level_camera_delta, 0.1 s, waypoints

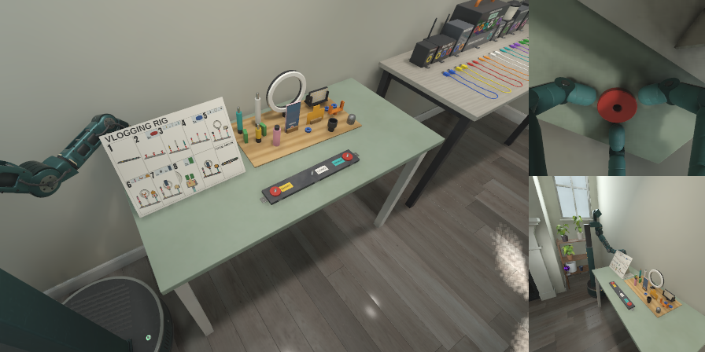R -484 845 805, 0 100 0, -85 0 -52, 49, tips 0 -32 137, 28 16 137, -28 16 137. Base. Camera 846, 0 76 65, 100 0 0

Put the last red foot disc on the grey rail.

R500502500500500500499t500500499i500500500m500500500 B500500501
